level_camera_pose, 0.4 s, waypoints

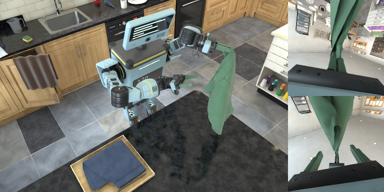R 244 883 1043, 86 -38 -34, 42 15 89, 88. L 385 645 985, 93 21 -30, 31 -1 95, 3. Base. Camera 2229, -3 69 72, 100 4 0
R561721511586462466542515589088 L596661496593521470531499595003 B500500500

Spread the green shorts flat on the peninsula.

R564731513586480453547492588088 L596661496593520470530499595000
